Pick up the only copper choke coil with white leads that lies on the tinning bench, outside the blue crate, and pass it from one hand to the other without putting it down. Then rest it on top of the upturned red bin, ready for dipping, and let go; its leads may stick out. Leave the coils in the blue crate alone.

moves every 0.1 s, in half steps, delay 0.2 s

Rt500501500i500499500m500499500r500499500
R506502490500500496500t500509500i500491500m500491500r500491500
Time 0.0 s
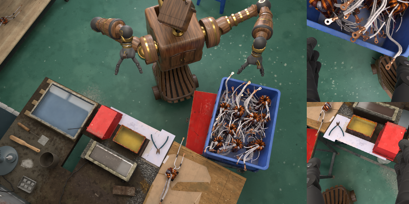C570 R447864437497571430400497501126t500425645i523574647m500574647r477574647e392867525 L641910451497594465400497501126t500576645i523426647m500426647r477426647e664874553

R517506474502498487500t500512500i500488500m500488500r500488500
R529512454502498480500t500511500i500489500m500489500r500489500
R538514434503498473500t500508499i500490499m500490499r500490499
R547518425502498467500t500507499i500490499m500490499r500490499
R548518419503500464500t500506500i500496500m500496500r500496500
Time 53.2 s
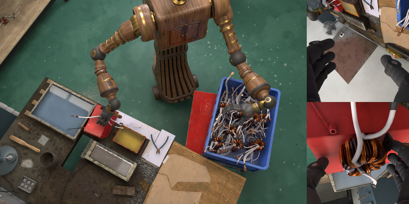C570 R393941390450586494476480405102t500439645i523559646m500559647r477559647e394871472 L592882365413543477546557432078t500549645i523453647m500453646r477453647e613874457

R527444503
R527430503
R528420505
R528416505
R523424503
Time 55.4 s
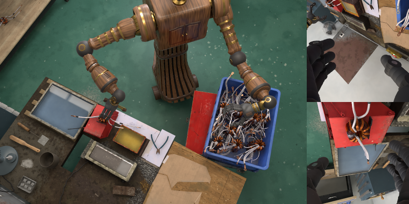C570 R404913391452588495476482405102t500439645i523559646m500559647r477559647e385841462 L593882365413543477546557432078t500549645i523453647m500453646r477453647e613874457

R470564480510504478500
R472564484510504478500
R478558490507502484500
R483550494504500491500
R488544500
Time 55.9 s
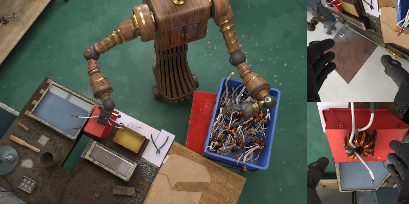C570 R397930386471596506470498405102t500439645i523559646m500559647r477559647e392862464 L592882365413543477546557432078t500549645i523453647m500453646r477453647e613874457

R490538503
R490532503
R492526502500500500500
R497514502
hold
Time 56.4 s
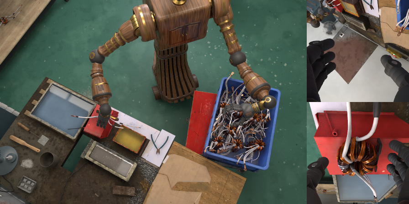C570 R394942387474596508471500404102t500439645i523559646m500559647r477559647e396870465 L592882365413543477546557432078t500549645i523453647m500453646r477453647e613874457

hold
hold
Rt500508500i500491500m500492500r500491500
Rt500512500i500487500m500488500r500488500
Ri500487500m500488500r500488500
Rt500508500i500487500m500488500r500488500
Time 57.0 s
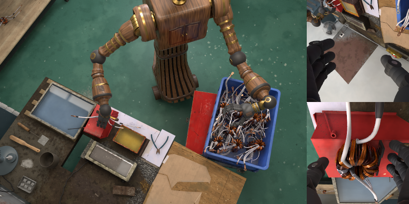C570 R394942387474596508471500404096t500442645i523555646m500555647r477555647e396870465 L592882365413543477546557432078t500549645i523453647m500453646r477453647e613874457

Ri500488500m500488500r500488500
Rt500505499i500500501m500488500r500488500
Rt500497500i500499500m500500499r500498500
Rt500504500i500499500m500500499
Rt500511500i500493499m500497500r500497500
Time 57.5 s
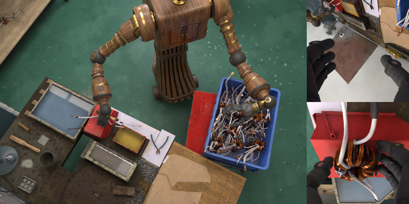C570 R394942386474596508471500404074t500449645i523543647m500541647r477540647e396870465 L592882365413543477546557432078t500549645i523453647m500453646r477453647e613874457

Rt500517499i500491499m500492499r500494499
Rm500492500
Rt500518499i500488499m500488499r500489499
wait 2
R500494500
R498490501
R497488502
R495486503
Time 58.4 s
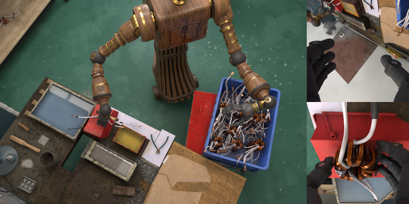C570 R394942387474596508470500404072t500451645i523540647m500540646r477540647e395870465 L592882365413543477546557432078t500549645i523453647m500453646r477453647e613874457

R491488505
R486490508
R484490509
R485490506
R491496505
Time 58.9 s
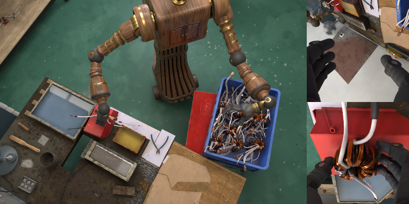C570 R391940388474596508470500404072t500451645i523540647m500540646r477540647e392865466 L592882365413543477546557432078t500549645i523453647m500453646r477453647e613874457

R495498503
R499500503
R501500502
R501500502
R500500500
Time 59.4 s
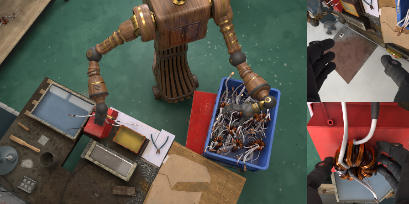C570 R389941388474596508471500404072t500451645i523540647m500540646r477540647e392864466 L592882365413543477546557432078t500549645i523453647m500453646r477453647e613874457

R500500500
hold
hold
R501500502t500513499i500492499m500492499r500493499
Rt500505500i500497500m500497500r500498500
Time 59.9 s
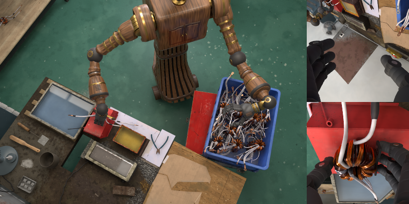C570 R389942388474596508471500404072t500451645i523540647m500540646r477540647e392865467 L592882365413543477546557432078t500549645i523453647m500453646r477453647e613874457

Rt500499500i500501500m500501500r500501500
Rt500498500i500502500m500502500r500502500
Rt500497500i500503500m500503500r500503500
R501500502t500496500i500504500m500504500r500504500
Rt500489500i500515500m500515500r500515500
Rt500491500m500515500r500515500
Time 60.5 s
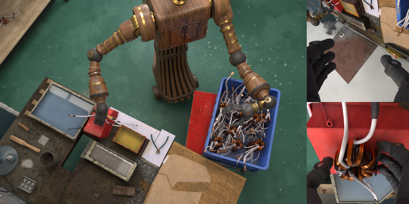C570 R389942389474596508471500404080t500447645i523545647m500544647r477544647e393865467 L592882365413543477546557432078t500549645i523453647m500453646r477453647e613874457

Rt500495500i500511500
hold
hold
hold
hold
hold
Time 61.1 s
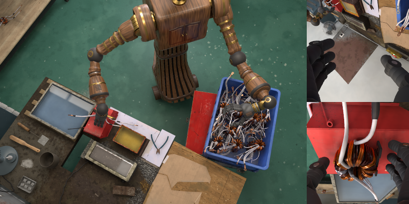C570 R389942389474596508471500404100t500440645i523557647m500558647r477558647e393865467 L592882365413543477546557432078t500549645i523453647m500453646r477453647e613874457

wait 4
R501498502
R500498504
R502496503
R505480501
R509462500
R514450497
R519444496498500504500
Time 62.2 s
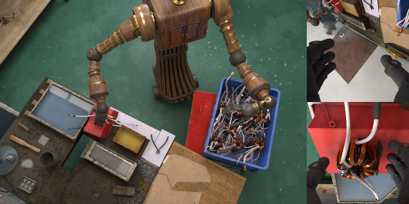C570 R390939389474596508471500404100t500440645i523557647m500558647r477558647e390861466 L592882365413543477546557432078t500549645i523453647m500453646r477453647e613874457

R529436502494498513500
R542432508489496520500
R547434510486496524500
R545442511489498525500
R533456509492500518500
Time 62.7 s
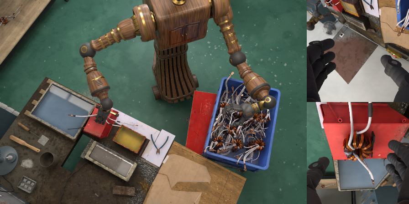C570 R398922389462593500473490404100t500440645i523557647m500558647r477558647e385841463 L592882365413543477546557432078t500549645i523453647m500453646r477453647e613874457

R521470504494500513500
R509484504
R502494503499500503500
R500498500
hold
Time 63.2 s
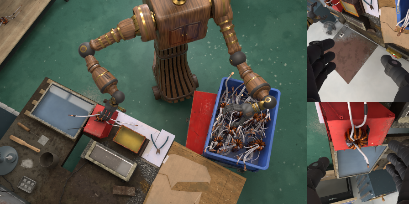C570 R404913391450587494476480405100t500440645i523558647m500558647r477558647e386844463 L592882365413543477546557432078t500549645i523453647m500453646r477453647e613874457

hold
hold
hold
R499500503
R499502503
hold
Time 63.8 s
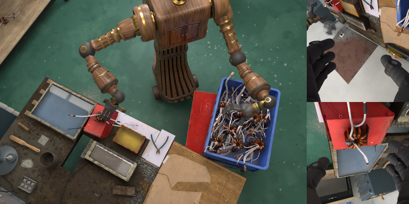C570 R404913391450587494476480405100t500440645i523558647m500558647r477558647e386845463 L592882365413543477546557432078t500549645i523453647m500453646r477453647e613874457

hold
hold
hold
hold
hold
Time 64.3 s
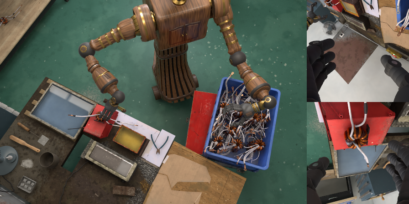C570 R404914391450587494476480405100t500440645i523557647m500558647r477558647e386845464 L592882365413543477546557432078t500549645i523453647m500453646r477453647e613874457

hold
hold
hold
hold
hold
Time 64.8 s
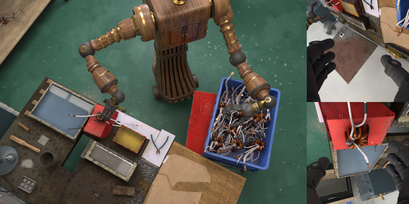C570 R404914391450587494476480405100t500440645i523557647m500558647r477558647e386845464 L592882365413543477546557432078t500549645i523453647m500453646r477453647e613874457

done
